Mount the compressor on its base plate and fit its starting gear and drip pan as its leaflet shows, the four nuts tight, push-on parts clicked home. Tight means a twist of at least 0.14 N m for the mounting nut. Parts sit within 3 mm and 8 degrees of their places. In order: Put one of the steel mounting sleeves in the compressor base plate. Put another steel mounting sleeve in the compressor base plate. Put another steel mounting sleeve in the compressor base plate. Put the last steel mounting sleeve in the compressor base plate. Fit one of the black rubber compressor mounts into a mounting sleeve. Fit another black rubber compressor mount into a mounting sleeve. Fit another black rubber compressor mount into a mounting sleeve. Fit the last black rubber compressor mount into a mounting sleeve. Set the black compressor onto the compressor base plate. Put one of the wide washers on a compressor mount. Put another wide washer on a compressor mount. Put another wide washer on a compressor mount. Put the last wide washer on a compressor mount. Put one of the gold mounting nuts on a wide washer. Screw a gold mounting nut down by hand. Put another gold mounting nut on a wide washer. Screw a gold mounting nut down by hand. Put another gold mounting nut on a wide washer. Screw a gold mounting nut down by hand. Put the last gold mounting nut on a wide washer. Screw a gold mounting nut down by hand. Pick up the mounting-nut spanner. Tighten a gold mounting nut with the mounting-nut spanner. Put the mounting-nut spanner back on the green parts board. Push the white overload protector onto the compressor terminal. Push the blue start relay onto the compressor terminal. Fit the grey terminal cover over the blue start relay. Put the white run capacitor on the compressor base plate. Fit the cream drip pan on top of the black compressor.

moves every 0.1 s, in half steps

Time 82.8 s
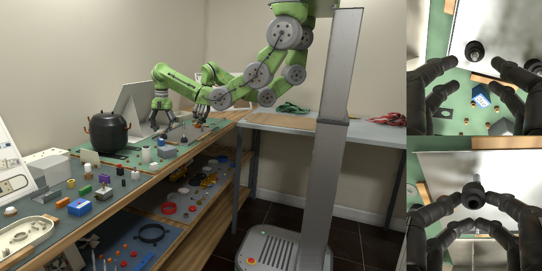C517 R498586606481598509459501409024t518479646i518520646m482507643r482493643e581555602 L455589566500600500599500483040t518528647i518472647m482472647r482528647e523547535

R501500493
hold
R503498501
R502500499
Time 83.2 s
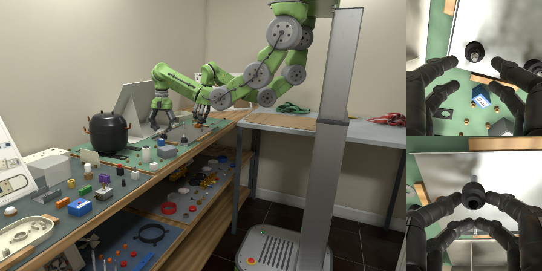C517 R498587606481598509459500409024t518479646i518520646m482507643r482493643e581555602 L455589566500600500599500483040t518528647i518472647m482472647r482528647e523547535

R502508499496500502500
R500516500495500502500
R501520502
R502522499
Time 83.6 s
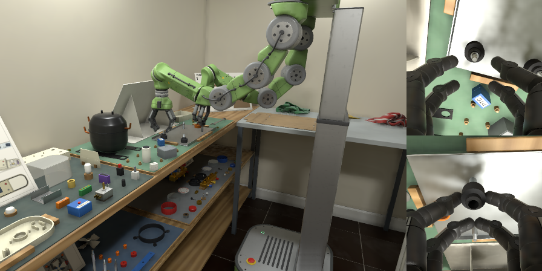C517 R497590606480598506459498409024t518479646i518520646m482507643r482493643e582556602 L455589566500600500599500483040t518528647i518472647m482472647r482528647e523547535

R504516498
R505508498
R504500500
R502500504
